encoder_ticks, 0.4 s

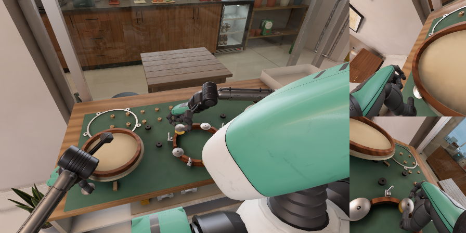R joints 115 26 -93 98 75 -57 35, 592 62 42, 0 1 -100, 74 68 0, 22, tips 17 21 107, 17 71 108, 6 45 63, -10 42 57, -22 41 52. L joints 132 110 -103 143 54 -96 80, 415 425 45, 0 1 -100, -62 -78 0, 32, tips 16 -14 108, 16 -79 108, 6 -43 74, -10 -40 66, -21 -39 60. Torso joints 113. Base. Camera 53 202 569, 75 -17 -64, -23 -97 -1
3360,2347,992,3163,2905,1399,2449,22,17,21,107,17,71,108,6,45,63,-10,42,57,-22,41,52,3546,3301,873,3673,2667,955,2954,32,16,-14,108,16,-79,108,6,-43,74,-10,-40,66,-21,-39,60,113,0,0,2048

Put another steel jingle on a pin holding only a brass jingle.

3355,2347,993,3159,2911,1400,2444,7,17,30,104,18,62,105,6,45,63,-10,43,56,-22,41,52,3536,3300,862,3676,2656,972,2963,32,16,-14,108,15,-79,108,6,-43,74,-10,-40,66,-21,-39,60,113,0,0,2048
